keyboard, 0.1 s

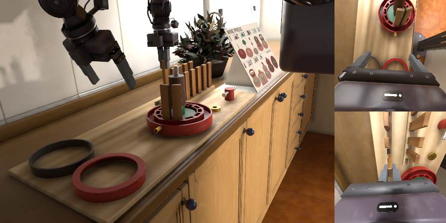R -24 198 1042, 0 100 0, 87 0 -50, 11. L -141 144 624, 25 89 38, 83 0 -55, 110. Base. Camera 360, -3 35 94, 100 7 0

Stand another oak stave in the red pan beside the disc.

R> a2 r1 s25 q6 x5 L> s1
